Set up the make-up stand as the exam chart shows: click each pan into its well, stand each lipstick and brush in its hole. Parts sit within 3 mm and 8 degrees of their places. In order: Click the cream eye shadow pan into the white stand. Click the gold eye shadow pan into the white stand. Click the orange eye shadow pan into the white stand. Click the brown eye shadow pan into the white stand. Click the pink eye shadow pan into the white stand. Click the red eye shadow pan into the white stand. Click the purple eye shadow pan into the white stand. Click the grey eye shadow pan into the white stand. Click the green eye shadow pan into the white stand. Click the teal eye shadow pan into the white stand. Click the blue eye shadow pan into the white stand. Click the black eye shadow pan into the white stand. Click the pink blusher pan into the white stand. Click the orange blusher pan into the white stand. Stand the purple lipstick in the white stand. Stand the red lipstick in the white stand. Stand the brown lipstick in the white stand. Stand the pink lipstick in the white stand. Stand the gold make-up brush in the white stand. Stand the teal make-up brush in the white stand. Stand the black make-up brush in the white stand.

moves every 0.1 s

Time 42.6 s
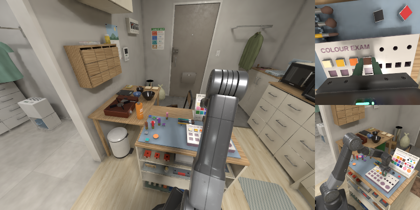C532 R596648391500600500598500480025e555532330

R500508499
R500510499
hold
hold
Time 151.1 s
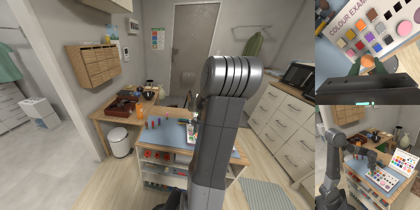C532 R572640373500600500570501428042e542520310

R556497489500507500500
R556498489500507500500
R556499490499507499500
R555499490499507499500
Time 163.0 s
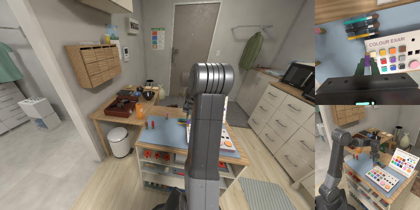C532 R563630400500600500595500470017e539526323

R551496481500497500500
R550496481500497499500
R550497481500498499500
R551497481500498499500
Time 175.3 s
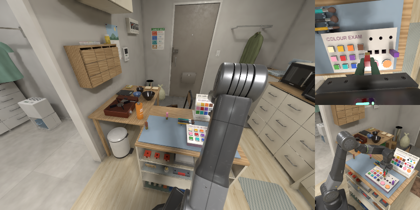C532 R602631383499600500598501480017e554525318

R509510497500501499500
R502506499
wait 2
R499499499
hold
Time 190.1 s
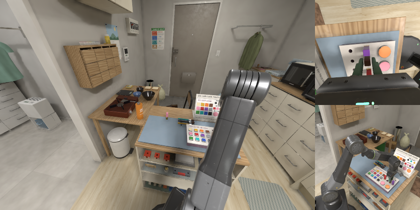C532 R618640379500600500480500402025e565531324

R496481501
R491479504
R480483512500499500500
R468490520500498500509
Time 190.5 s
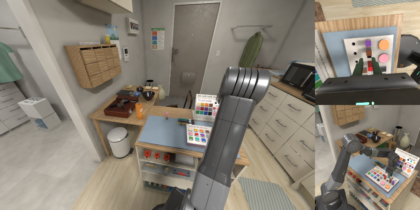C532 R612633383500600500481500402025e561529322

R460495525500497500500
R456497527500496500500
R454498528500496500500
R454499529500496500500
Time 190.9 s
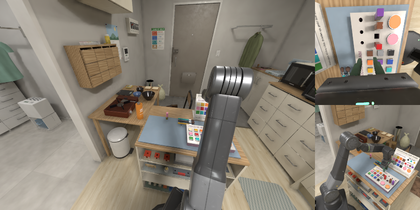C532 R594632395500600499486499401034e553529325

R454499529500496500500
R454500529501496500500
R454500528501496501500
R455500528500496501500
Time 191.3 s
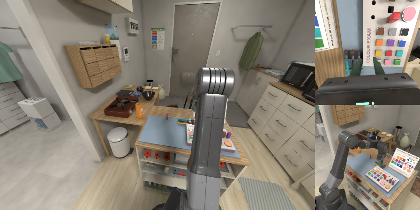C532 R574632408500600500492500400034e545531331

R455500528500496500500
R454500528501495500500
R454499528501495501500
R455500528500496501500
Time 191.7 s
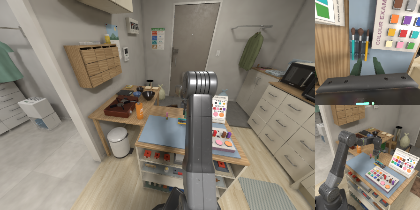C532 R554632421500600500499500400034e537535338

R455500528500496500500
R455500527501496500500
R455500527501496500500
R456501527500496500500
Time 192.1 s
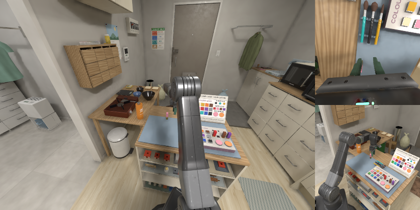C532 R535633433501600500505500400034e528542345

R461502524500497501500
R469503519501498501500
R481504511
R491506505
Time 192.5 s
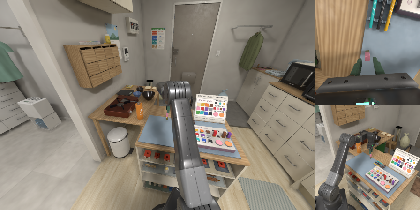C532 R524635440500600500507500400034e521549352

R498504501
hold
hold
hold
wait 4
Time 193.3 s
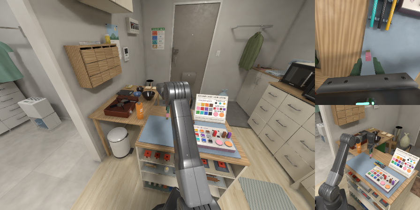C532 R523636441500600500507500400034e521549352

R501506497
R501512496500501500500
R500515497
R500513499
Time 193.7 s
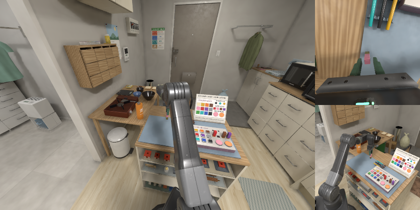C532 R524641440500600500506500400034e521550353

R500509499
R500505499
R500502499
hold
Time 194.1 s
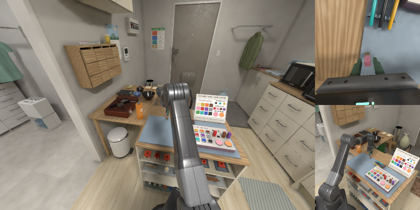C532 R524644440500600500506500400034e521551354

R500499498500500500466
hold
R500499499
hold
hold
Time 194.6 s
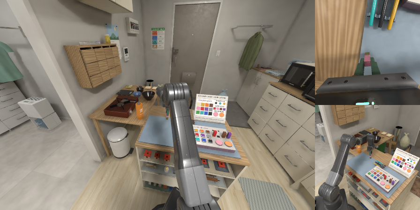C532 R523644440500600500506500400017e521551354

hold
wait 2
R502494498
R505488496
R515483489500501500500
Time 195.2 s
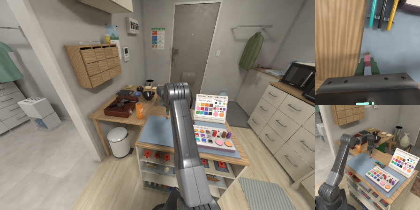C532 R524642440500600500506500400017e521550353

R527482480500502500500
R537481474500503500500
R543482470500503500500
R545483469500504500500
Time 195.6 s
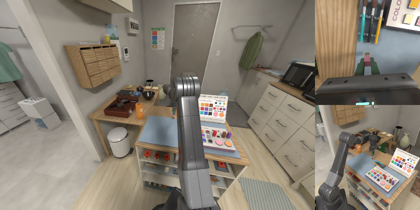C532 R539634430500600500503500400017e529541344

R546484468500505500500
R546485468500504499500
R545485468500504499500
R545485469499504500500
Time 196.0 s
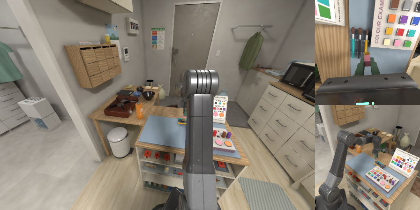C532 R558628417500600501496501400017e537532334

R546485469499504500500
R546486469500505500500
R546485468500505499500
R546485468500504499500
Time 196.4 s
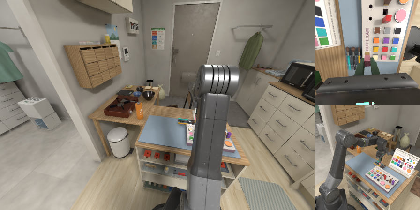C532 R578622403500600500489500401017e545527325

R545486468500504500500
R546487468500504500500
R546489468499504500500
R544493469499504499500
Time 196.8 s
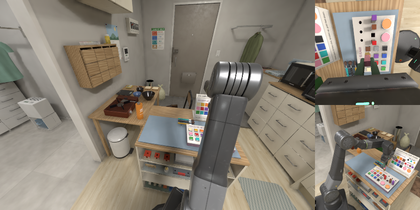C532 R597617390499600500483500401017e551524317

R540499472500504499500
R529510479
R518520487500501500500
R507529494
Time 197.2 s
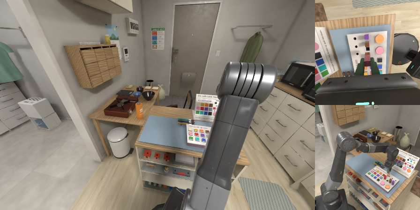C532 R611621381500600500480500402017e557525316

R502533498
R499527500
R499517499
R499507499
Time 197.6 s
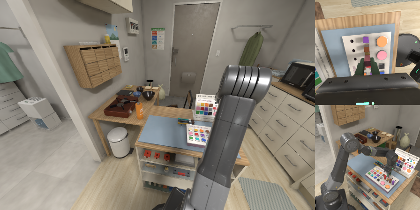C532 R611632381500600500480500402017e559527320

hold
hold
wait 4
R499500500
hold
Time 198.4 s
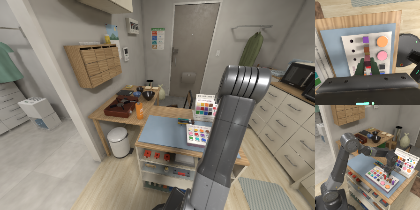C532 R611633381500600500480500402017e559528320

hold
hold
R500502499
R500504499
R499505499
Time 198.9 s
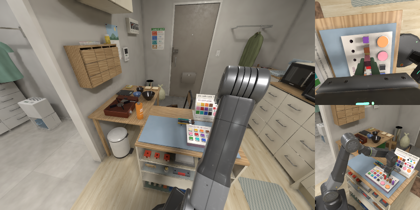C532 R611635381500600500480500402017e559528320

R499505499
R499505499
R500505499
R500503499
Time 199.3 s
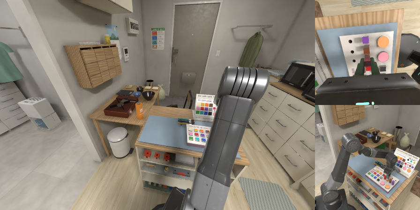C532 R611637381500600500480500402017e560529321

hold
hold
R499504499
R499509499
R500511499
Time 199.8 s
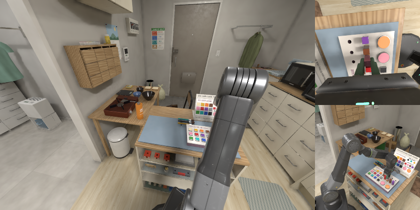C532 R611639381500600500480500402017e560529322

R500508499500500499510
R500504499500500499508
hold
hold
